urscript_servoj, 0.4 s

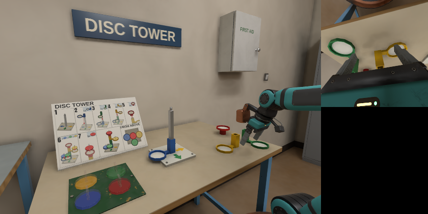R joints 10 -44 144 9 61 -25, 302 -11 63, 36 8 -93, -21 98 0, 106. Camera -235 631 369, 93 -31 -18, -32 -95 -2
servoj([0.1802, -0.7762, 2.5123, 0.1650, 1.0635, -0.4438])
rq_move(9)

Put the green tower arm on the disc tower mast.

servoj([0.5196, -0.7129, 2.4928, 0.2910, 1.1018, -0.8594])
